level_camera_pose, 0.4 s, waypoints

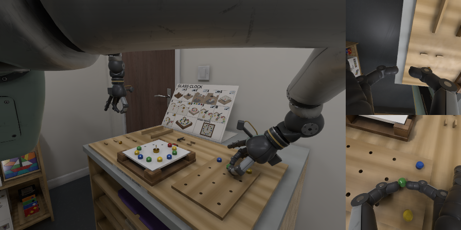R 180 273 471, -60 72 35, 42 -8 90, 11, tips 0 -17 129, 23 97 134, 0 12 131, -23 98 133. L -271 177 826, 0 100 -1, 75 -1 -66, 18, tips 0 19 129, 23 -103 129, 0 -17 130, -23 -102 129. Base. Camera 303, 0 22 98, 100 0 0
R545568368440572535542492590011t500500500i500500500m500500500r500500500 L432544457500600499575499434018t500500500i500500500m500500500r500500500 B500500500

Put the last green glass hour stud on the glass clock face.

R545567368440572535542492590000t500502499i500493505m500495498r500497502 Lm500501500r500499499
